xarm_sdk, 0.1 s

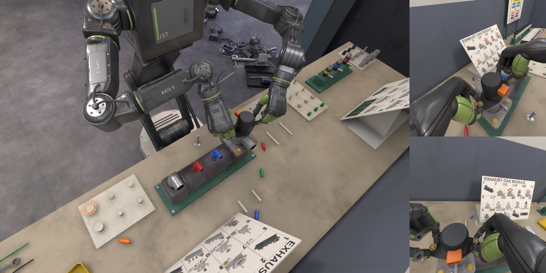R 522 -42 213, 20 39 -90, 89 -47 0, 2, tips 15 34 123, 16 59 125, 6 43 72, -10 40 63, -21 39 57. L 523 59 212, -20 -38 -90, -89 46 1, 2, tips 15 -35 124, 16 -60 125, 7 -44 67, -10 -41 60, -21 -40 54. Base. Camera 769 -378 821, -40 35 -85, 58 81 6
right.set_servo_cartesian([521.9, -42.2, 213.0, -179.8, -25.8, 62.2])
right.set_gripper_position(15)
right.move_thumb(15.3, 34.5, 123.4)
right.move_index(15.7, 59.0, 125.1)
right.move_middle(5.9, 43.4, 71.9)
right.move_ring(-9.7, 40.5, 63.0)
right.move_little(-21.4, 39.3, 56.9)
left.set_servo_cartesian([523.3, 58.8, 212.0, 179.6, -25.8, -117.3])
left.set_gripper_position(14)
left.move_thumb(14.8, -34.9, 124.0)
left.move_index(15.8, -59.5, 124.8)
left.move_middle(6.6, -43.5, 67.0)
left.move_ring(-9.5, -40.6, 59.5)
left.move_little(-21.1, -40.3, 54.0)
base.move(0.0, 0.0, 0.0)

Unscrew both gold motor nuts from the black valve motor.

right.set_servo_cartesian([522.2, -42.5, 213.2, -179.2, -25.6, 79.8])
right.set_gripper_position(4)
right.move_thumb(15.2, 40.1, 122.1)
right.move_index(16.8, 52.3, 122.8)
right.move_middle(5.9, 43.5, 69.6)
right.move_ring(-9.7, 40.5, 61.3)
right.move_little(-20.3, 39.8, 55.6)
left.set_servo_cartesian([521.2, 58.1, 211.5, 179.8, -25.5, -100.0])
left.set_gripper_position(0)
left.move_thumb(16.0, -40.9, 122.6)
left.move_index(16.4, -56.4, 123.9)
left.move_middle(6.6, -43.5, 65.1)
left.move_ring(-10.5, -41.6, 57.8)
left.move_little(-21.0, -40.8, 52.7)
